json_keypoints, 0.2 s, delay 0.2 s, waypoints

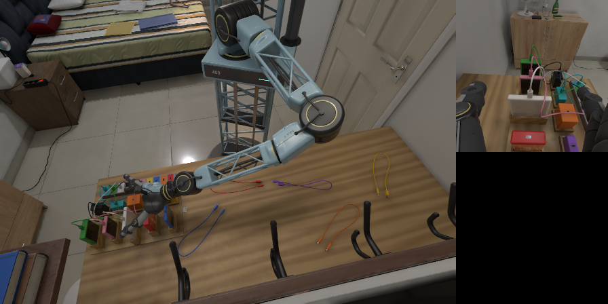R 742 -231 244, 43 -81 -40, -88 -47 0, 150, tips 0 -87 177, 30 125 157, 0 86 179, -30 124 157. Camera 904 253 1016, -54 -21 -81, -31 95 -4
{"arm": {"points": [690.0, -133.7, 291.6, 816.8, -190.3, 243.5, 667.4, -270.8, 243.8], "thumb": [0.0, -87.1, 177.5], "index": [30.3, 125.0, 156.7], "middle": [0.0, 86.0, 179.1], "ring": [-30.3, 124.3, 157.1]}}

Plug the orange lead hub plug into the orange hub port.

{"arm": {"points": [688.7, -126.7, 295.4, 816.7, -182.8, 247.3, 665.0, -264.5, 247.7], "thumb": [0.0, -87.1, 176.2], "index": [30.3, 124.0, 156.8], "middle": [0.0, 84.5, 178.3], "ring": [-30.3, 124.3, 157.9]}}
